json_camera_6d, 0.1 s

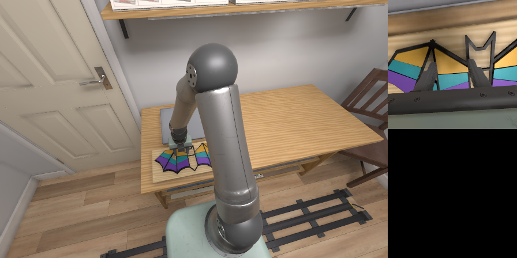R -67 128 794, 0 64 77, 99 -13 10, 55. Base. Head -14 50. Camera 726, 0 -64 -77
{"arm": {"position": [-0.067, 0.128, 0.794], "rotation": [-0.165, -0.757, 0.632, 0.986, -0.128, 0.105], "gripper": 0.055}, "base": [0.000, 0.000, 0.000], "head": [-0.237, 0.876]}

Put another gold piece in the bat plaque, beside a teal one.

{"arm": {"position": [-0.067, 0.127, 0.794], "rotation": [-0.165, -0.758, 0.631, 0.986, -0.128, 0.105], "gripper": 0.070}, "base": [0.000, 0.000, 0.000], "head": [-0.238, 0.876]}
